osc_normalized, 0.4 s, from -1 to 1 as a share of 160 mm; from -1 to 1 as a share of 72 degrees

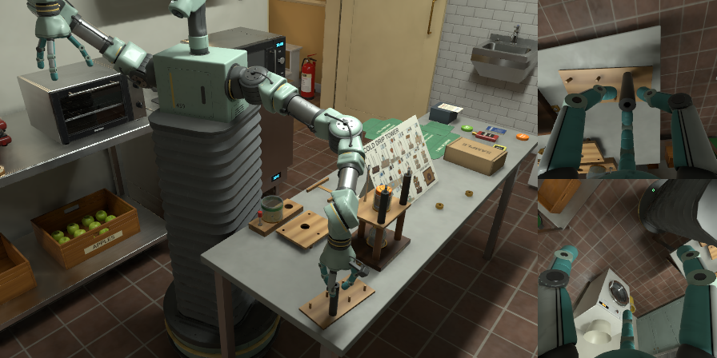R 365 -267 606, 0 0 -100, 0 100 0, 142, tips 0 -82 147, 71 41 147, -71 41 147. L 431 616 112, -1 0 -100, 100 0 -1, 34, tips 0 24 146, 22 -13 146, -22 -13 146. Base. Camera 1355 809 1001, -79 -33 -51, -38 92 -1

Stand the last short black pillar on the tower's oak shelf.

[0.000, 0.000, 0.000, 0.000, 0.000, 0.000, -1.00, 0.000, 0.000, 0.000, 0.000, 0.000, 0.000, 0.000, 0.000, 0.000, -0.001, 0.002, -0.001, 0.000, 0.000, 0.000, 0.71, 0.000, -0.031, 0.000, -0.029, 0.016, 0.000, 0.028, 0.022, 0.000, 0.000, 0.000, 0.000]
